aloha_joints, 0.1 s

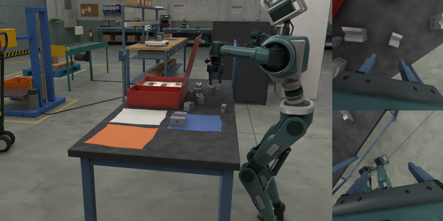R joints 126 96 -103 143 -73 107 -111, 240 -333 180, -1 0 -100, -33 -94 0, 110. L joints 94 -7 -99 70 98 -82 34, 446 -113 83, -1 -1 -100, -66 -75 1, 63. Torso joints 384. Base. Camera -131 1938 503, 40 -87 -28, -91 -42 1
[1.641, -0.117, -1.725, 1.219, 1.703, -1.437, 0.599, 0.57, 2.205, 1.675, -1.802, 2.494, -1.273, 1.864, -1.931, 1.00, 0.384, 0.000, 0.000, 0.000]

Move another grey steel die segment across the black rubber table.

[1.582, -0.281, -1.726, 0.922, 1.682, -1.439, 0.429, 0.60, 2.205, 1.676, -1.802, 2.493, -1.273, 1.863, -1.932, 1.00, 0.384, 0.000, 0.000, 0.000]
